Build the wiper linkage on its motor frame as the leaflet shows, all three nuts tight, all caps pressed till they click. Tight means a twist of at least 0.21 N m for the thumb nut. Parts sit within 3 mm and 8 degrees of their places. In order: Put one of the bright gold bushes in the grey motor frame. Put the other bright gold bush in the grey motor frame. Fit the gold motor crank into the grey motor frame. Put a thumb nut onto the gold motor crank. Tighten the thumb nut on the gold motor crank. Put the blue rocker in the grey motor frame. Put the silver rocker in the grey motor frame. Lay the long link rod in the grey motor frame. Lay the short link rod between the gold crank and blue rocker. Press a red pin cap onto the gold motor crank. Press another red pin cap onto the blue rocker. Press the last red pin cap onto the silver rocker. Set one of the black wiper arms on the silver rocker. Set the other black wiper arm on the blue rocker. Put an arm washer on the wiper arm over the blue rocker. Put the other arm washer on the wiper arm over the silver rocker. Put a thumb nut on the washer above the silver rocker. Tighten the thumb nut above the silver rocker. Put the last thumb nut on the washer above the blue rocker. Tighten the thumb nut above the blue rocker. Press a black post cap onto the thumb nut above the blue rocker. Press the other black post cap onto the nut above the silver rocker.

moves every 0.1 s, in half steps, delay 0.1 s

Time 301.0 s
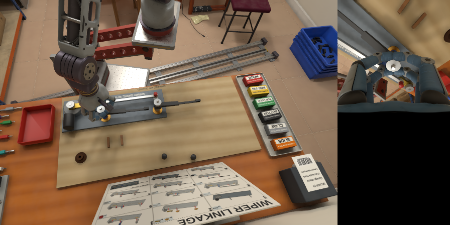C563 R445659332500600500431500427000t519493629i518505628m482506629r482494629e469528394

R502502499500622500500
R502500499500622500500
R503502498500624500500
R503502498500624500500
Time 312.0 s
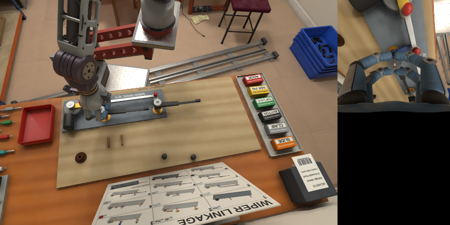C563 R446658332500600500516500599006t519488630i518510630m482510629r482490630e469528394

Rt500497500i500506501m500506501r500496501
Rt500500499i500501500m500501500
R500500500500492500500t500501500r500501500
R500500500500454500500
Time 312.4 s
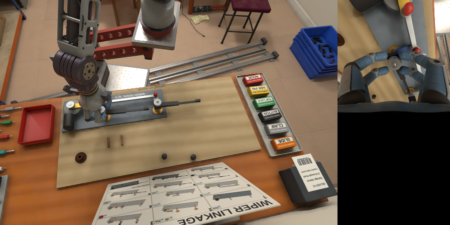C563 R446658332500600500516500599023t519481631i518520631m482519631r482481631e469528394

R500500500500412500500i500499500
R498500501500388500500
R500500500500384500500
R500500500500384500500
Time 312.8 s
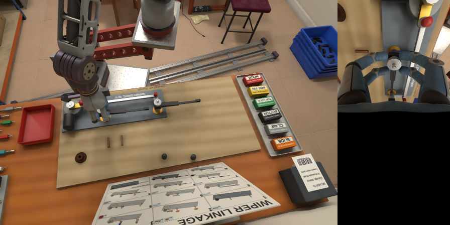C563 R446658332500600500464500593021t519482631i518519631m482519631r482482631e469528394

R501500502500384500500
R501500502500384500500
R500498500500384500500
R499500498500384500500
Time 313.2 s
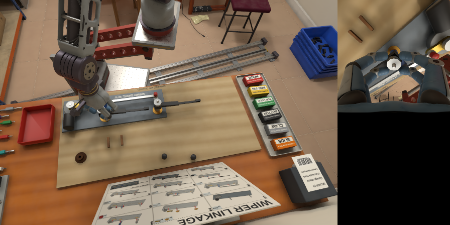C563 R446658332500600500407500536021t519482631i518518631m482519631r482482631e470528394

R500500500499384498500
R500500500500386500500
R500500500500386500500
R500500500500384500500
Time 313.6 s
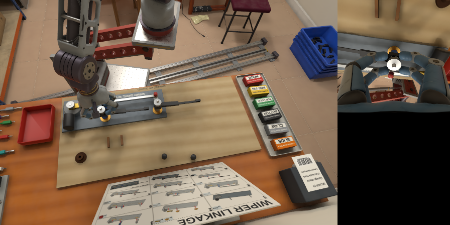C563 R446658332500600500410500456021t519482631i518518631m482519631r482482631e470528395

R500500500500384500500
R500500500500384500500
R500500500500384500500
R500500500500384500500
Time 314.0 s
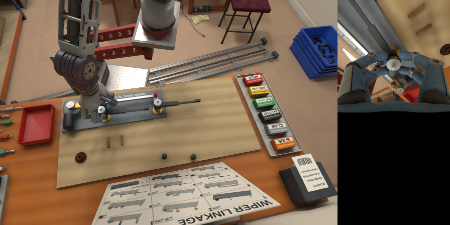C563 R446658332500600500472500404021t519482631i518518631m482519631r482482631e470528395

R500500500500384500500
R500500500500384500500
R500500500500384500500
R500500500500384500500
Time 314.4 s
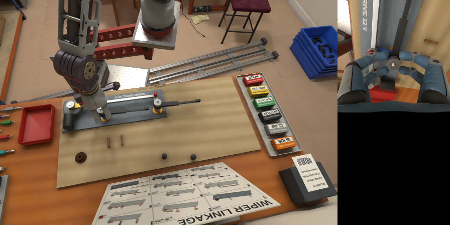C563 R446658332500600499552500414021t519482631i518518631m482519631r482482631e470528395

R500500500501384502500
R500500500501384502500
R500500500500384500500
R500500500500384500500
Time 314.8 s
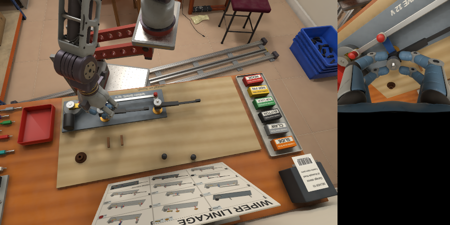C563 R446658332500600500598500481021t519482631i518518631m482519631r482482631e470528395

R500500500500384500500
R500500500500384500500
R500500500500392500500
R500500500500432500500
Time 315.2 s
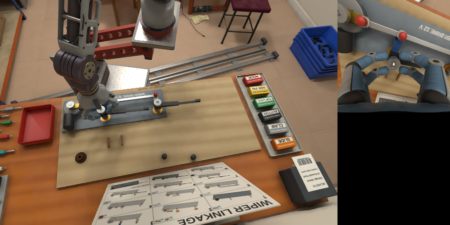C563 R446658332500600500580500560021t519482631i518518631m482519631r482482631e470528395

R500500500500472500500
hold
hold
Rt500502500i500498500m500498500r500502500
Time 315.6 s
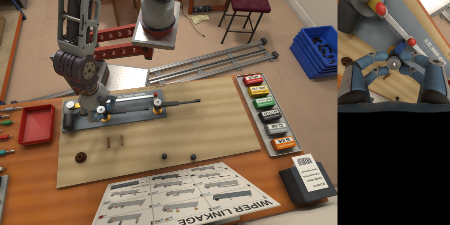C563 R446658332500600500558500582021t519482631i518518631m482519631r482482631e469528395

Rt500505500i500495500m500495500r500505500
Rr500505500
Rt500504500i500495500m500495500r500505500
Rt500503500i500495500m500495500r500505500
Rt500503500i500495500m500495500r500505500
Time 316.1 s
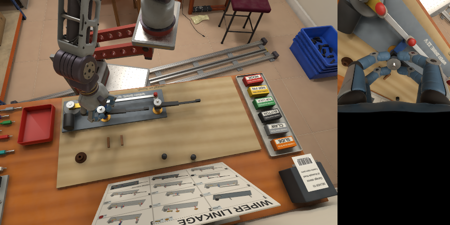C563 R446658332500600500558500581012t519486631i518514631m482514631r482486631e469528395

Rt500503500i500495500m500495500r500505500
Rt500504500i500500499m500495500r500501500
Rt500500498i500497498m500498498r500503498
Rt500502497i500493496m500495496r500506496
Rt500504496i500490494m500492494r500510494
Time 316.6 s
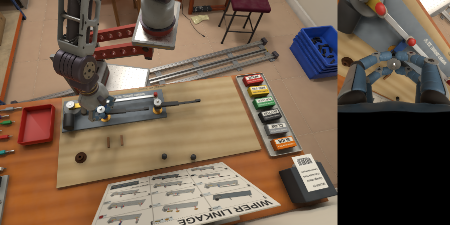C563 R446658332500600500558500581006t519489631i518511631m482510631r482490631e470528395

Ri500492496m500493496r500508496
R499498498500508500500r500507496
R499498498500546500500m500495498
R500498500500588500500
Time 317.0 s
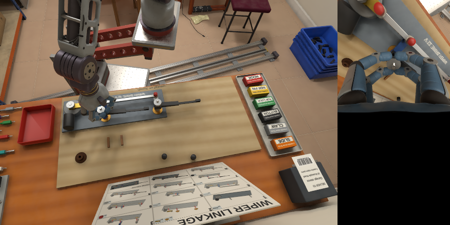C563 R446658332500600500562500578004t519490630i518509630m482508629r482492630e469528394

R500498500500612500500i500493496
R500498500500616500500i500493496m500494496r500506496
R500498500500616500500
R500498500500616500500
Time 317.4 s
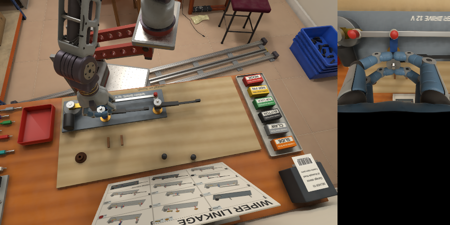C563 R446658332500600500599500512000t519491629i518507629m482506629r482493629e469528394

R500498500500616500500
R500498500500616500500m500495497
R500498500500616500500
R500498500500616500500t500505498i500493496m500493497r500508496
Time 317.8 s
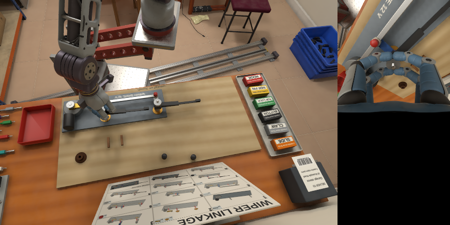C563 R446658332500600500576500434000t519491629i518506629m482506629r482493629e470528394

R500498500500616500500
R500498500500616500500
R501498502499616498500i500492496m500492496
R501498502499616498500r500509495
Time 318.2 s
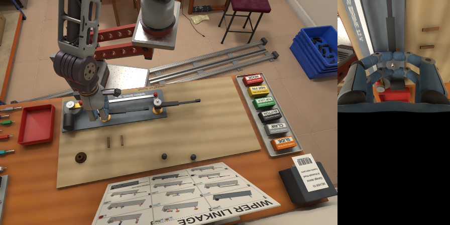C563 R445658332500600500503500400000t519493629i518506629m482506629r482494630e469528394

R501498502500616500500
R500500500500616500500
R502500499500616500500
R503498500500616500500
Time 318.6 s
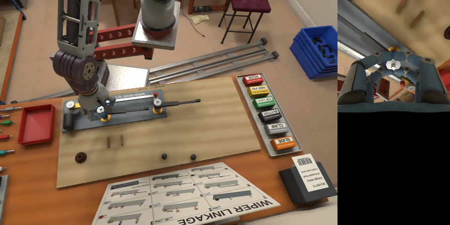C563 R445658332500600500428500431000t519493629i518506630m482506629r482494630e469528394

R503498500500616500500
R502500499500616500500
R502500499500616500500
R502498499500616500500
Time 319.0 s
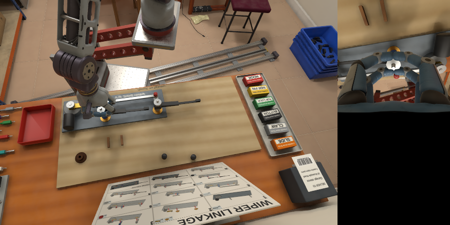C563 R445658332500600500400500506000t519493629i518506630m482506629r482494630e469528394

R502500499500616500500
R502500499501616502500
R502500499501616502500
R502500499500616500500
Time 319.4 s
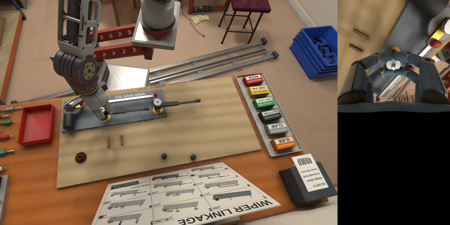C563 R445658332500600500437500578000t519493629i518506630m482506629r482494630e469528394

R500500497500616500500
R500500497500610500500
R500498497500570500500
R500498497500528500500
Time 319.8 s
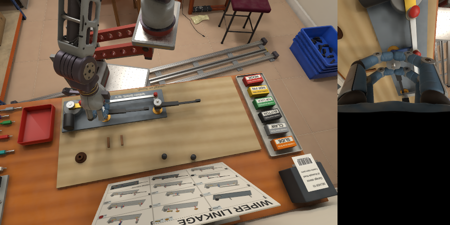C563 R446658332500600500511500599000t519493629i518506630m482506629r482494630e469528394

hold
hold
Rt500504498m500492496
Rt500501499i500497497m500496498r500504497
Rt500494501i500506499m500505500r500495499
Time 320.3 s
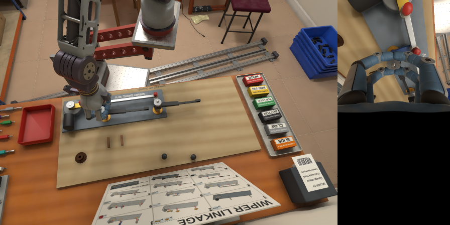C563 R446658332500600500516500599000t519493629i518506630m482506629r482494630e469528394

Rt500489503i500511501m500511501r500488501
R500500500t500489503i500512501m500512501r500488501
Rt499492501i500510501m500511501r500490501
Rt499498499i500505500r500496500
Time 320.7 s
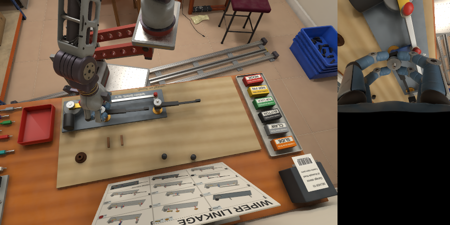C563 R446658332500600500516500599018t519482632i518516631m482516630r482484630e469528394

Ri500501500m500501500r500499500
R500500500500492500500i500499500
R500500500500454500500
R500500500500412500500
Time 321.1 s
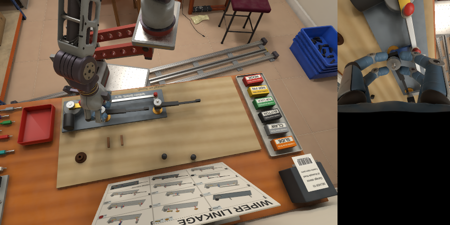C563 R446658332500600500510500599022t518481630i518519630m482519630r482482630e469528394

R500500500500390500500
R500500500500384500500
R500500500500384500500
R500500500500384500500
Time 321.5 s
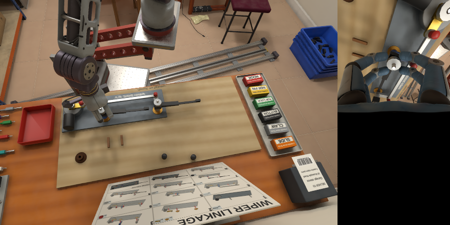C563 R446658332500600500437500578021t518482630i518518630m482518630r482482630e469528394

R500500500500384500500
R500500500500384500500
R500500500500384500500
R500500500500384500500
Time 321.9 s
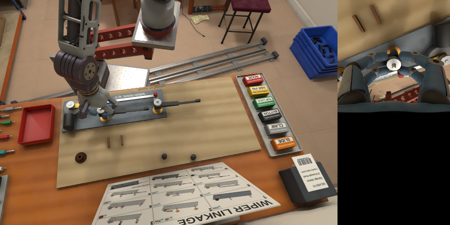C563 R446658332500600500400500506021t518482630i518518630m482518630r482482630e470528394

R500500500500384500500
R500500500500384500500
R500500500500384500500
R500500500500384500500
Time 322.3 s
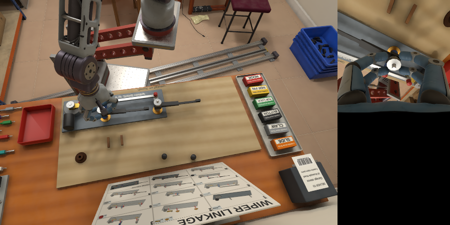C563 R446658332499600500428500430021t518482630i518518630m482518630r482482630e470528394

R500500500500384500500
R499500498502386499500
R499500498502386499500
R500500500500384500500
